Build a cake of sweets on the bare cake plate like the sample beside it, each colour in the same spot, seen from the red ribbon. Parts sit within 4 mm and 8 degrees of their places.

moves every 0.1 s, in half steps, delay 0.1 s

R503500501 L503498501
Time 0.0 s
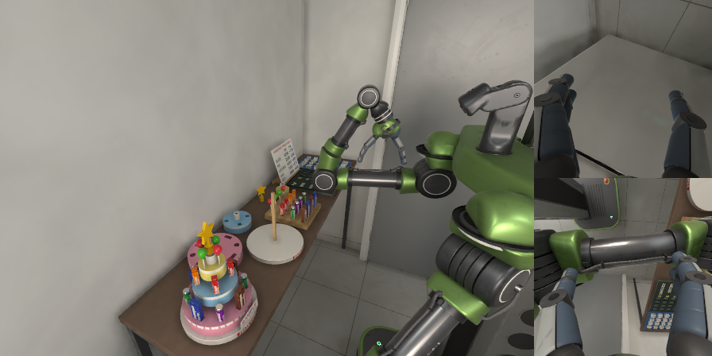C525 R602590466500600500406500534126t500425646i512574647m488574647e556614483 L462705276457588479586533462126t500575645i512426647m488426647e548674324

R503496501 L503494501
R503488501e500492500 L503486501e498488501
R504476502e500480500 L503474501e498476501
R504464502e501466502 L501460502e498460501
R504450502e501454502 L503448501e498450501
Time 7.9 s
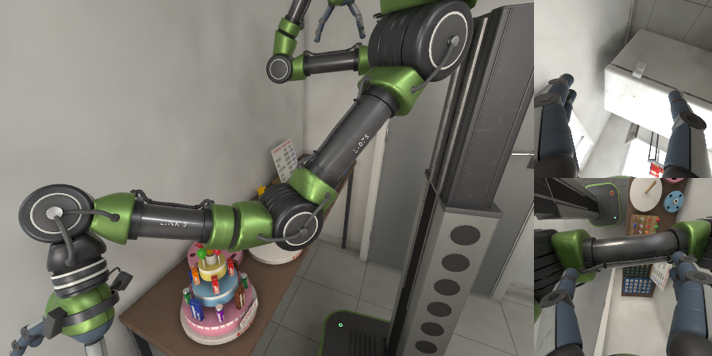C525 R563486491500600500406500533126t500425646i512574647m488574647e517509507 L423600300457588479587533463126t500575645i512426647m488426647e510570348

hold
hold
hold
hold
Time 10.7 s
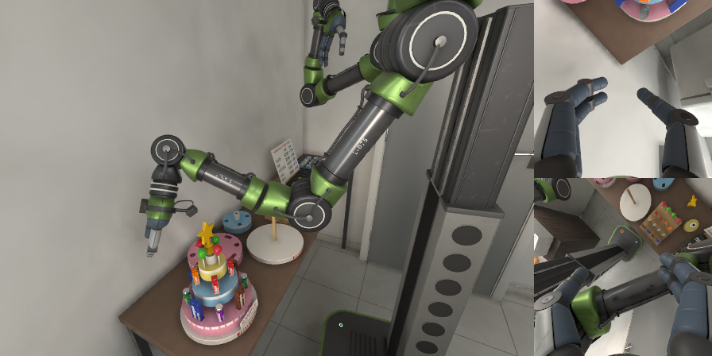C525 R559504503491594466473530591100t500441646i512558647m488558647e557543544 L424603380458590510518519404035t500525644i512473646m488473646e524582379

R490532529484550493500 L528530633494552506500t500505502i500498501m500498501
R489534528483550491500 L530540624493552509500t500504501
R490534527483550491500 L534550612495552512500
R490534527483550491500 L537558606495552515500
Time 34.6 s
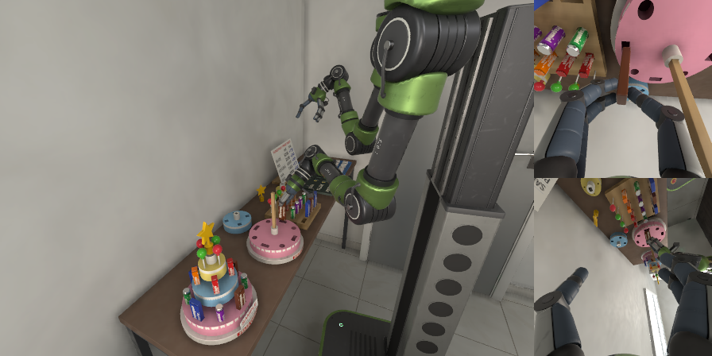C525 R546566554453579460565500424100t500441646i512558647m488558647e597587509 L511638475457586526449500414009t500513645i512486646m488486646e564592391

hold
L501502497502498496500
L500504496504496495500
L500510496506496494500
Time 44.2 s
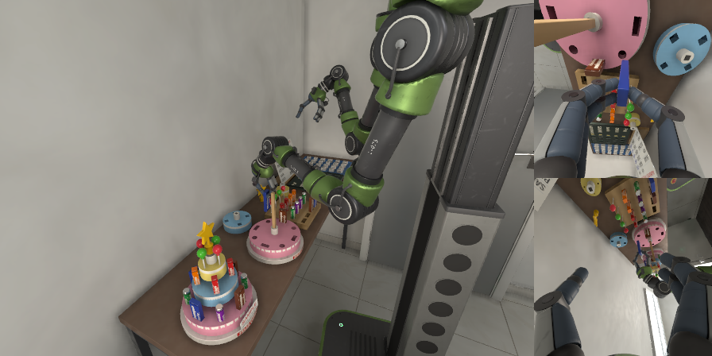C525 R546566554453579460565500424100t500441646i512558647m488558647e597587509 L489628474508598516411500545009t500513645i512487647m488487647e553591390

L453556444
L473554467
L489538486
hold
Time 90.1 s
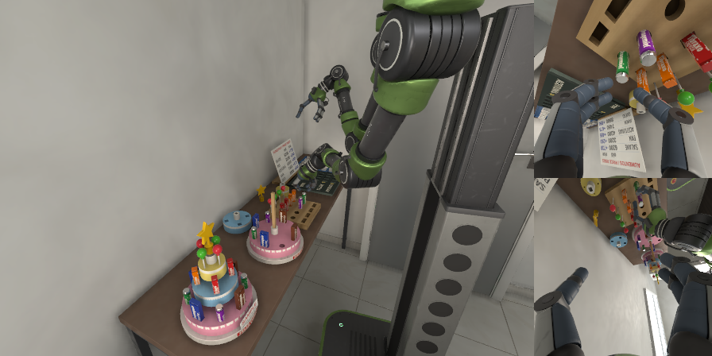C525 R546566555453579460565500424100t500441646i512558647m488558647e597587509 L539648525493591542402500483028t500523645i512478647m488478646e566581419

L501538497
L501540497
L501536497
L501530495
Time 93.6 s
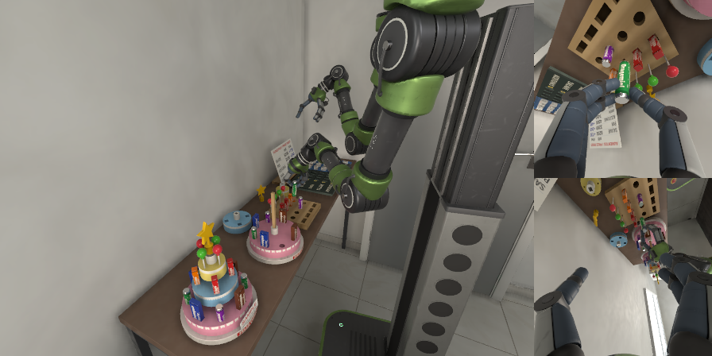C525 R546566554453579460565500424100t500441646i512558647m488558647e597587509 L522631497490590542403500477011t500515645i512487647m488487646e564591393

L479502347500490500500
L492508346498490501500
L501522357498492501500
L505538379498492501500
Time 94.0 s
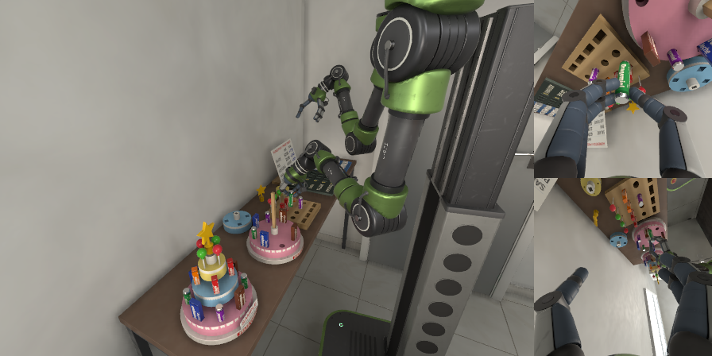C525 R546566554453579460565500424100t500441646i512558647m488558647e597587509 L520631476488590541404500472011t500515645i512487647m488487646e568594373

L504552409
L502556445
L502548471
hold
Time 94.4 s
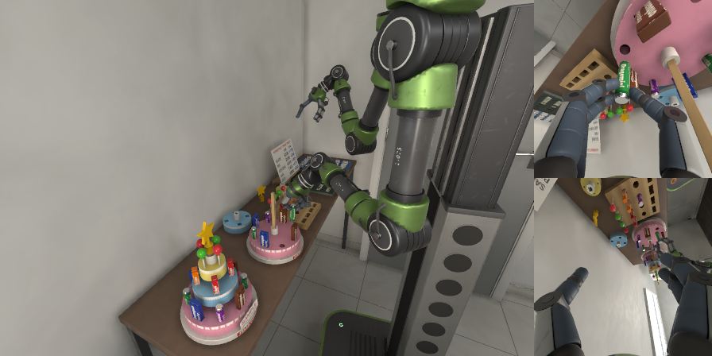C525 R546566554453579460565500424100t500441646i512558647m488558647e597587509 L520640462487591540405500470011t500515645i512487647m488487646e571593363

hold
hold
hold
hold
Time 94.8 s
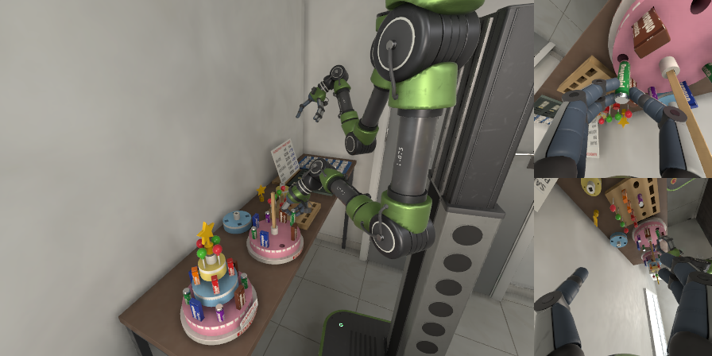C525 R546566555453579460565500424100t500441646i512558647m488558647e597587509 L520642462487591540405500470011t500515645i512487647m488487646e571593363

L503504498498500497500
L503506498495500491500
L502512499
L502514499496500493500
L502518499
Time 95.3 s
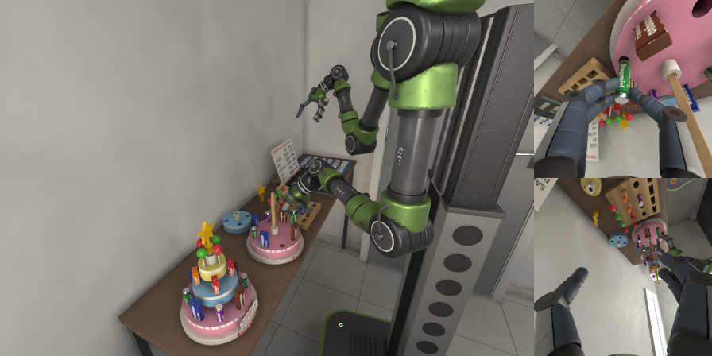C525 R546566555453579460565500424100t500441646i512558647m488558647e597587509 L520643462490592538405502469011t500515645i512487647m488487646e571593364

L502522496
L502528496
L501532497
L501534497
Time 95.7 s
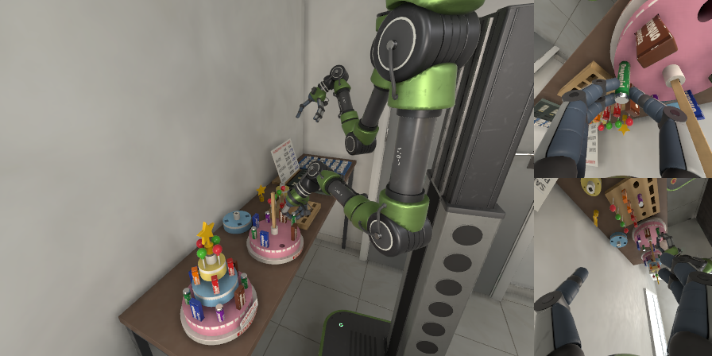C525 R546566554453579460565500424100t500441646i512558647m488558647e597587509 L521647462491592537405503470011t500515645i512487647m488487646e571593365

L501534497
L501524497
hold
hold
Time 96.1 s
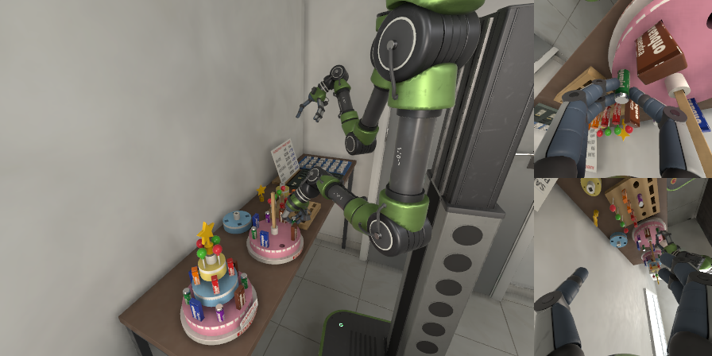C525 R546566555453579460565500424100t500441646i512558647m488558647e597587509 L521652462491592537405503470011t500515645i512487647m488487646e571593365

hold
Lt500494498i500507497m500505498
L502498499t500498499i500503499m500502499
Lt500501500i500499500m500499500
L502494499t500502500i500498500m500498500
L501478497t500503500i500496500m500496500
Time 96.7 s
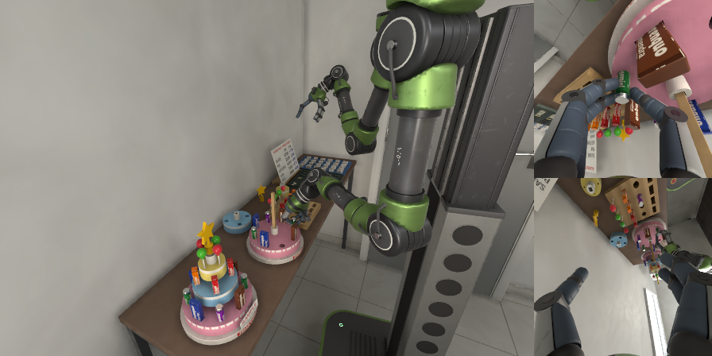C525 R546566555453579460565500424100t500441646i512558647m488558647e597587509 L521652462491592537405503470014t500517645i512486647m488485646e571594365

L502460499t500504500i500496500m500495500
L503442505t500506500i500492500m500493500
L507434516500498500500t500504501
L514432547501498502500
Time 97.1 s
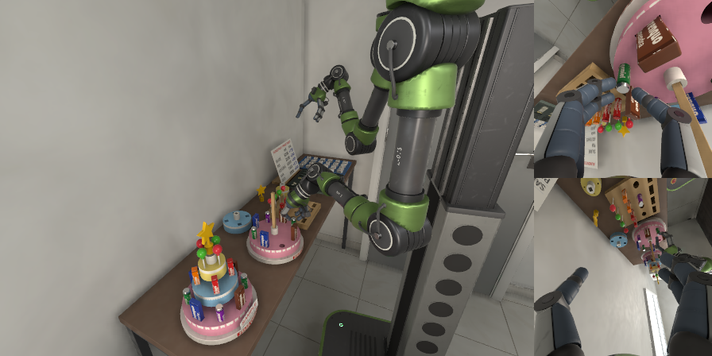C525 R546566554453579460565500424100t500441646i512558647m488558647e597587509 L521643463491592538405503469027t500523645i512479647m488479646e571594365

L522440580501496502500
L529454611502496503500
L535470630502496503500
L538482638502494503500t500501500
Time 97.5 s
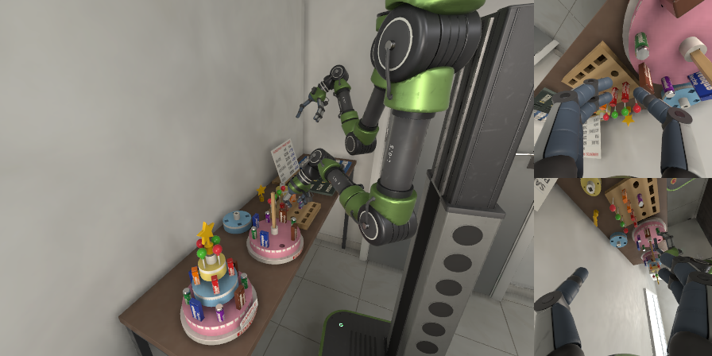C525 R546566555453579460565500424100t500441646i512558647m488558647e597587509 L524637477489592538406502467028t500523646i512477647m488478646e567594378

L540494641504494502500
L540504642504494502500
L538516638504496502500
L535534621504496502500
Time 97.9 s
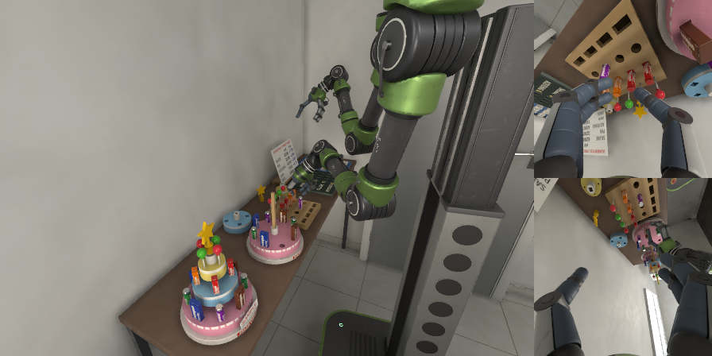C525 R546566555453579460565500424100t500441646i512558647m488558647e597587509 L531638503486591539407501464029t500524646i512477647m488478646e565590399

L529550599502496503500
L520556565
L511552535
L504536511
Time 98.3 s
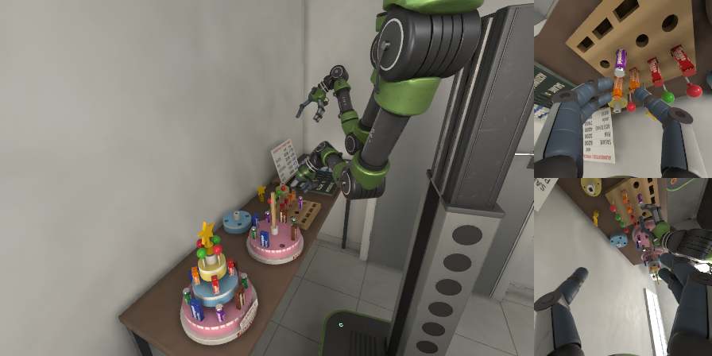C525 R546566555453579460565500424100t500441646i512558647m488558647e597587509 L533645513484591539407500463029t500524646i512477647m488478646e565584412

hold
hold
hold
hold
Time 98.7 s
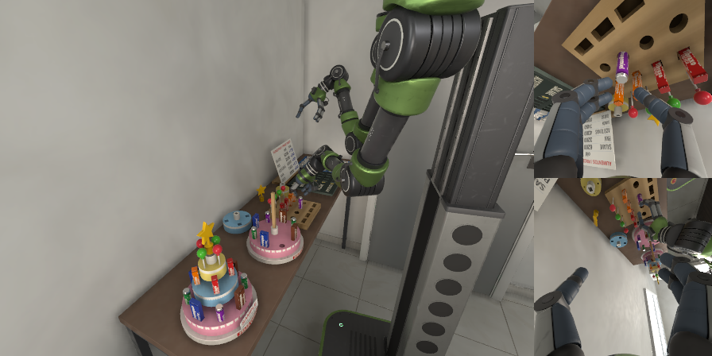C525 R546566554453579460565500424100t500441646i512558647m488558647e597587509 L533648514484591539407500463029t500524646i512477647m488478646e565584413

L502514499
L502528499
L501538497
L501538497
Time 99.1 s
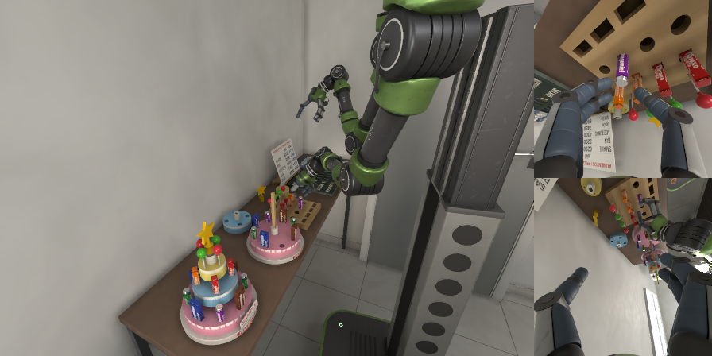C525 R546566555453579460565500424100t500441646i512558647m488558647e597587509 L533651514484591539407500463029t500524646i512477647m488478646e565584414

L502534496
L502528496
L502520496
hold
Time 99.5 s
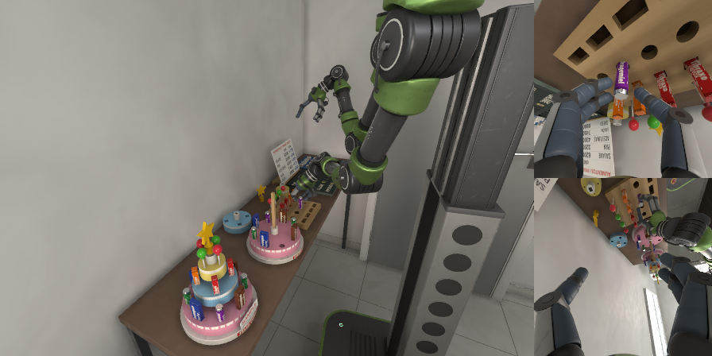C525 R546566555453579460565500424100t500441646i512558647m488558647e597587509 L533656514484591539407500463029t500524646i512477647m488478646e565583415

hold
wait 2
Lt500495500i500505500m500503501
Lt500494500m500504501
Lt500494500i500506500m500504500
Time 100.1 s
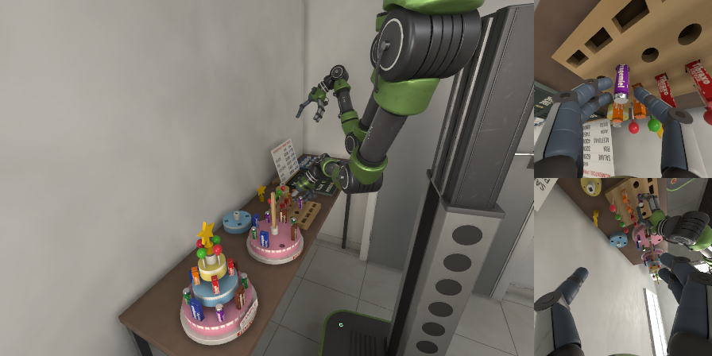C525 R546566555453579460565500424100t500441646i512558647m488558647e597587509 L534657514484591539407500463024t500521646i512480647m488479647e565583415

Lt500494500i500506500m500506500
Lt500494500i500506500m500506500
Lt500494500i500506500m500505500
Lt500499500i500501500m500506500
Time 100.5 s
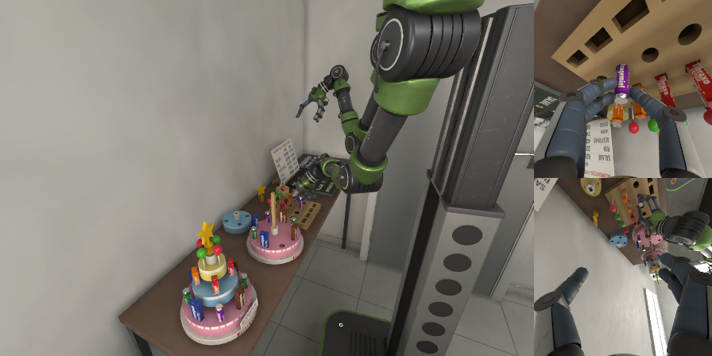C525 R546566555453579460565500424100t500441646i512558647m488558647e597587509 L534657514484591539407500463013t500515646i512485647m488485647e565583415

Lt500497499i500503499m500502499
Lt500493497i500506498m500505498
Lt500489495i500508497m500506497
L502494499t500491496i500507497m500505498
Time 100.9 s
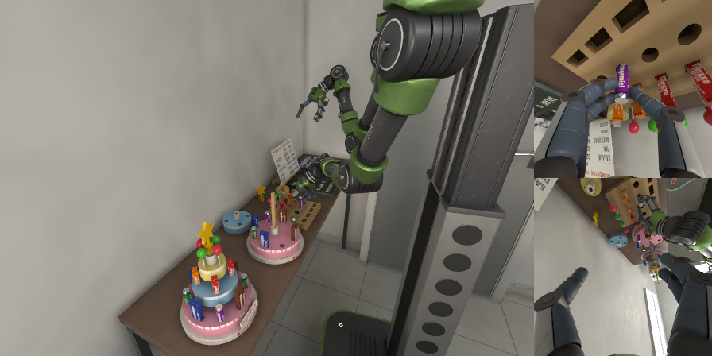C525 R546566555453579460565500424100t500441646i512558647m488558647e597587509 L534657514484591539407500463011t500514646i512485647m488486647e565583415

L502480499
L501464497t500493498
L500450496
L498444492
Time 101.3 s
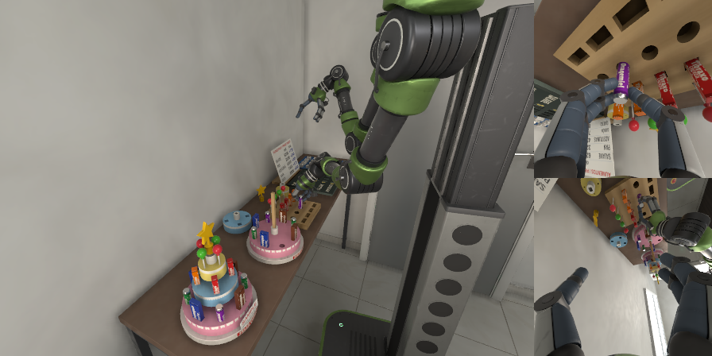C525 R546566555453579460565500424100t500441646i512558647m488558647e597587509 L534654514484591539407500463011t500514645i512485647m488486647e565583414

L491448477
L482452457497498499500
L469452428495496499500
L460444405493494497500
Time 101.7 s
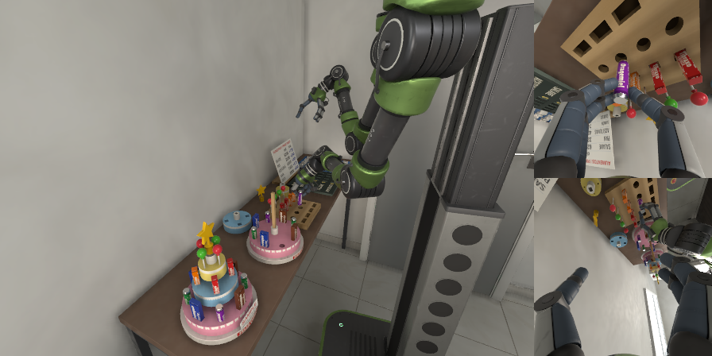C525 R546566555453579460565500424100t500441646i512558647m488558647e597587509 L531645509484591538407500462011t500514646i512485647m488486647e565586408

L453438386492492495500
L453436377492492495500t500492497i500509497m500506498
L454438372t500491496m500507497
L458442367498496501500t500490496i500510497
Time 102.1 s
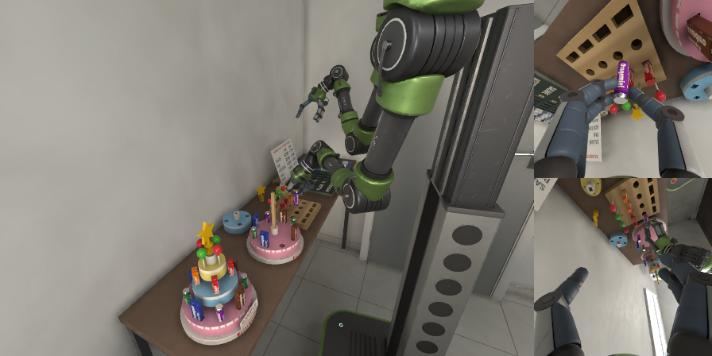C525 R546566554453579460565500424100t500441646i512558647m488558647e597587509 L525637493485593535409501459011t500514646i512485647m488486647e564591394

L465450363503498505500
L471460357508502509500i500510496
L469474353511504510500
L466488353512508512500
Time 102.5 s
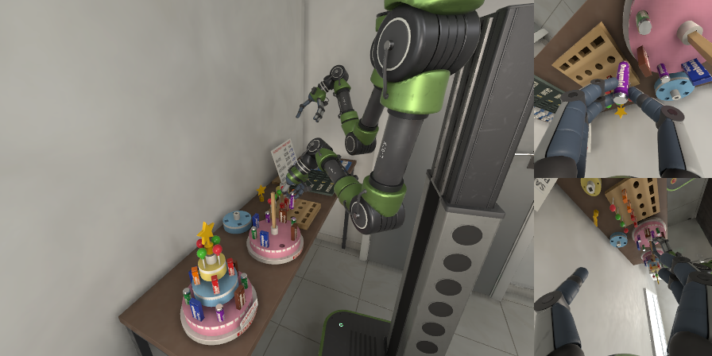C525 R546566555453579460565500424100t500441646i512558647m488558647e597587509 L519630472483592536409500459010t500513645i512485647m488486646e568594374

L459508357507510508500
L456528363501512506500
L453538374498512501500
L459542387498512497500
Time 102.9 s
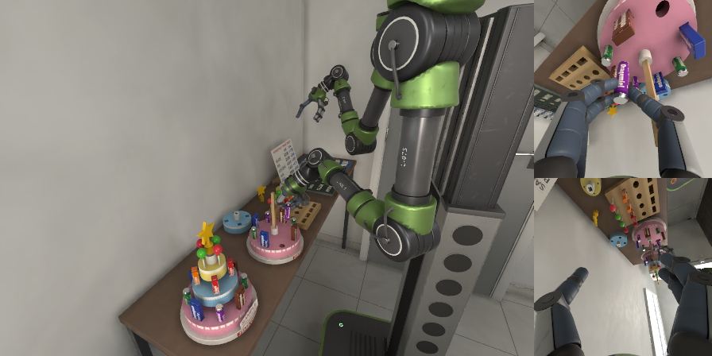C525 R546566554453579460565500424100t500441646i512558647m488558647e597587509 L512631450482590540407497464010t500513645i512485647m488486646e577592355

L467538410497510495500
L476536433500506496500
L487538459501504497500
L493540476
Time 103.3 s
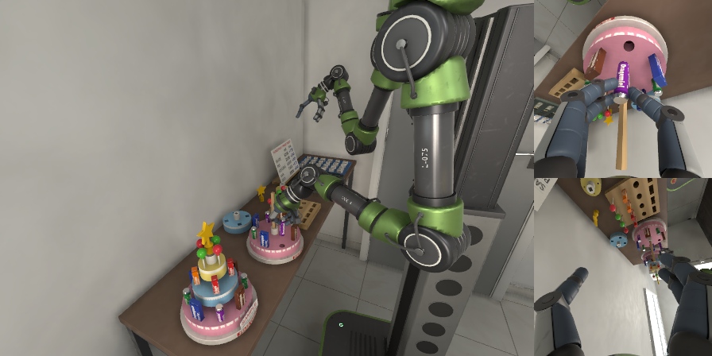C525 R546566554453579460565500424100t500441646i512558647m488558647e597587509 L507637437486590540405500469010t500513645i512485647m488487646e584590351

L499530487
hold
L501506497
hold
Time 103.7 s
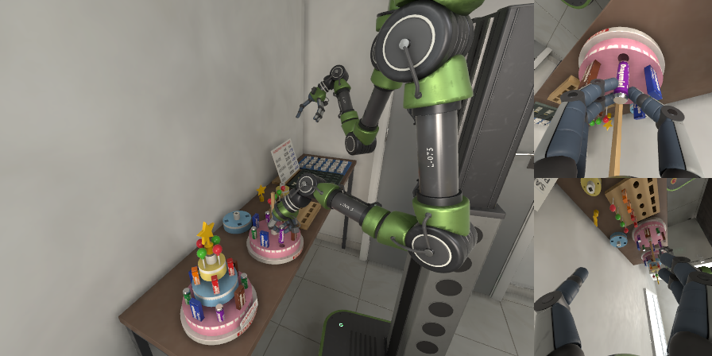C525 R546566554453579460565500424100t500441646i512558647m488558647e597587509 L506642435487590541405500469010t500513645i512485647m488486646e585590351

hold
hold
L501502497495500496500
L501506497491500493500
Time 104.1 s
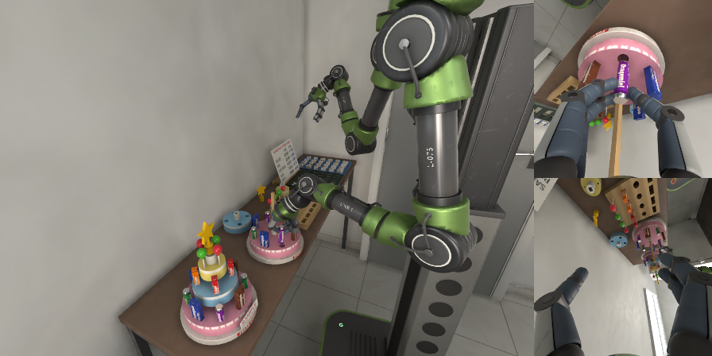C525 R546566554453579460565500424100t500441646i512558647m488558647e597587509 L506642435487591540405500469010t500513645i512485647m488486646e585590351

L501510497490500492500
L501512497
L502516496495500496500
L501520497
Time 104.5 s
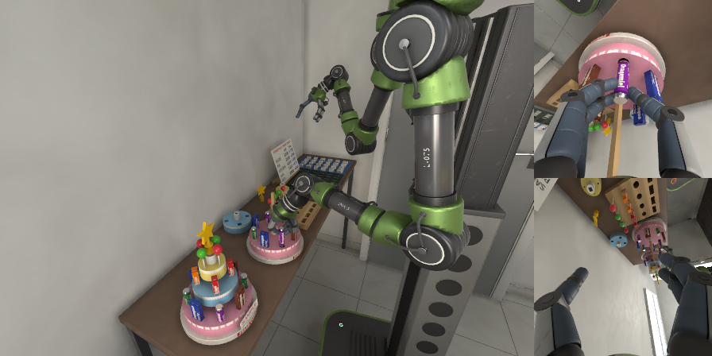C525 R546566555453579460565500424100t500441646i512558647m488558647e597587509 L506644435491593536405503469010t500513645i512485647m488486646e583591353

L501528497
L501534497
L501536497
L501534497
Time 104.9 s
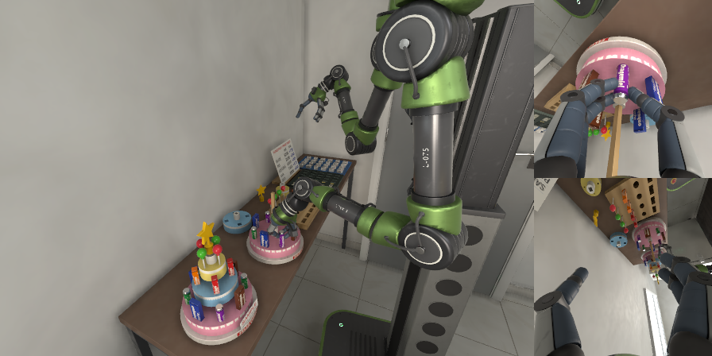C525 R546566554453579460565500424100t500441646i512558647m488558647e597587509 L506649435491593536405503469010t500513645i512485647m488487646e583591354

L501524497
hold
hold
hold
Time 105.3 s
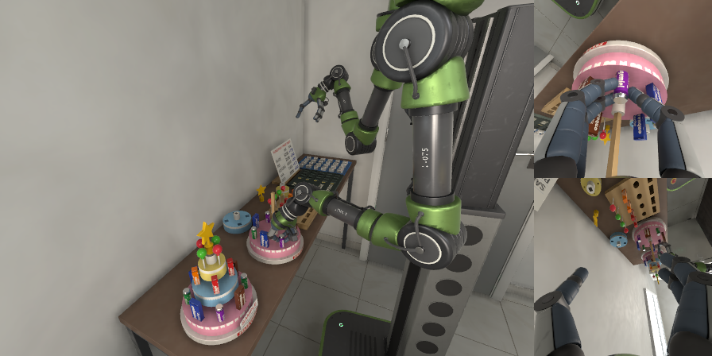C525 R546566555453579460565500424100t500441646i512558647m488558647e597587509 L506652435491593536405503469010t500513645i512485647m488487646e583591354

hold
L499500498
L496500498
hold
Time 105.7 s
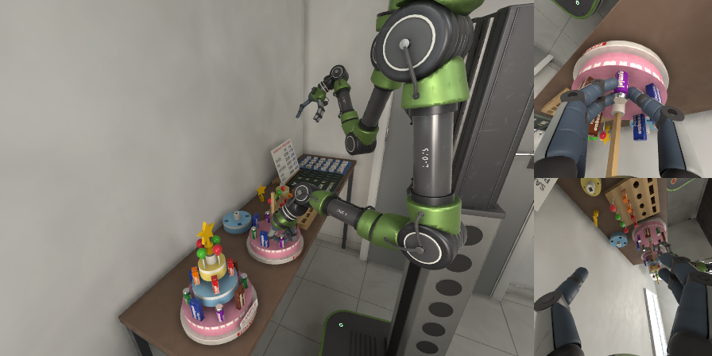C525 R546566554453579460565500424100t500441646i512558647m488558647e597587509 L506652435491593536405503469010t500513645i512485647m488487646e583591354

hold
hold
hold
L501498497t500496498i500505498m500503499
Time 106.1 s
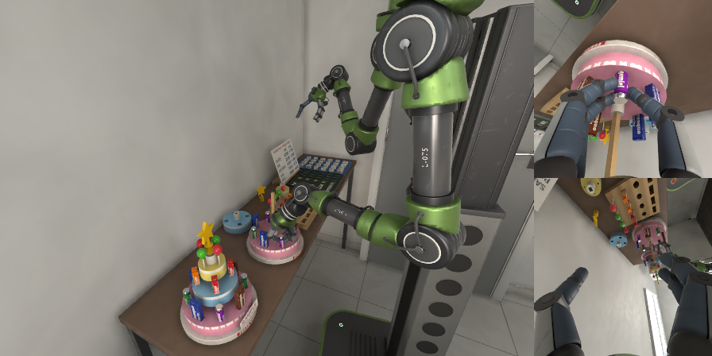C525 R546566555453579460565500424100t500441646i512558647m488558647e597587509 L506652435491593536405503469010t500513645i512485647m488487646e583591354

L501496497t500499500i500500501m500501500
Lt500501500i500498500m500499500
L502494499t500503500i500497500m500497500
L503480498t500504500i500496500m500496500
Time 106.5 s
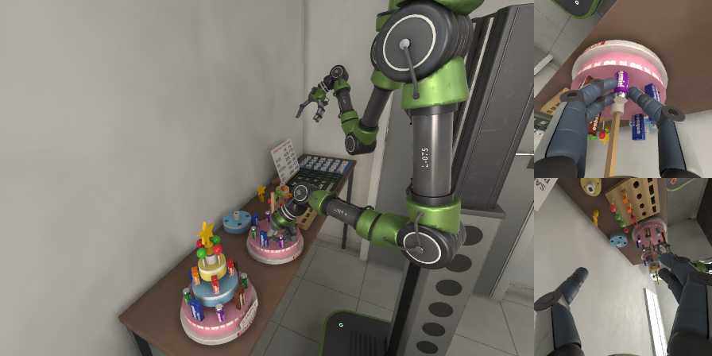C525 R546566554453579460565500424100t500441646i512558647m488558647e597587509 L505652435491593536405503469014t500515646i512483647m488485647e583591355

L502464499t500509500i500492500m500492500
L497446499t500512500i500489499m500488500
L490434503502502499500t500510500
L469432518503506501500i500495500
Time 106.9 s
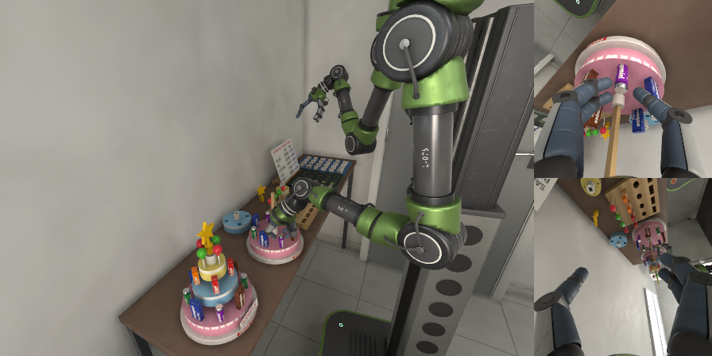C525 R546566554453579460565500424100t500441646i512558647m488558647e597587509 L505645435491593536405503469035t500526646i512474647m488475647e583591355

L445438533505510501500i500498500
L418452551505512501500
L400468562505516501500
L388482574507516503500
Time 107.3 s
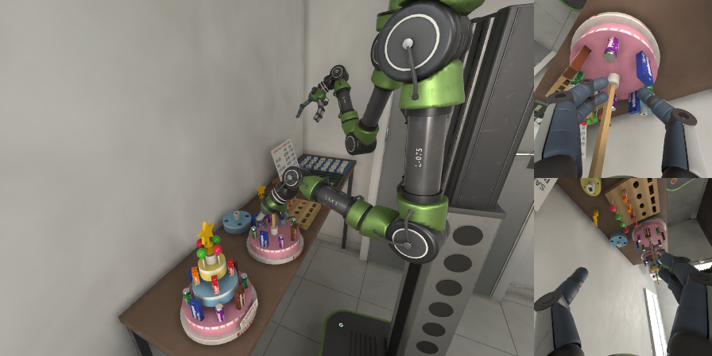C525 R546566554453579460565500424100t500441646i512558647m488558647e597587509 L495637442493592539403503475040t500529646i512472647m488472647e576593364

L387490581507518503500
L392494588509518504500
L400496594509518504500
L408498604509518504500
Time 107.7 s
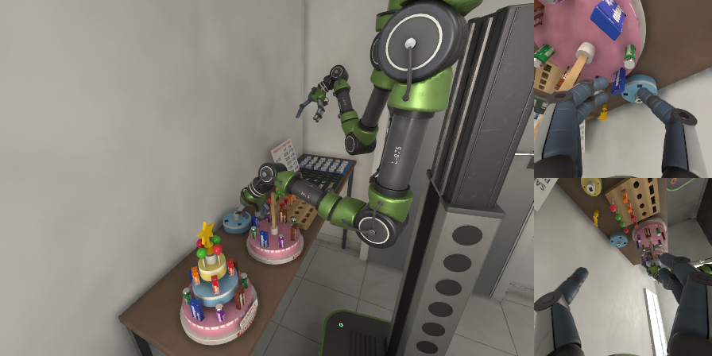C525 R546566555453579460565500424100t500441646i512558647m488558647e597587509 L477636456496590543401503485040t500529646i512472647m488472647e562593377

L416498610509518504500
L428500617508520505500
L437504621508518505500
L444520617507518503500
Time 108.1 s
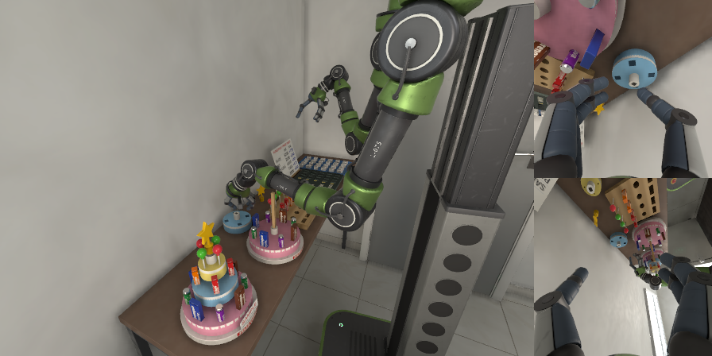C525 R546566555453579460565500424100t500441646i512558647m488558647e597587509 L465637474499588547400501495040t500529646i512472647m488472647e547589390

L450536609507516503500
L462560585507512503500
L475574559505508501500
L487574533
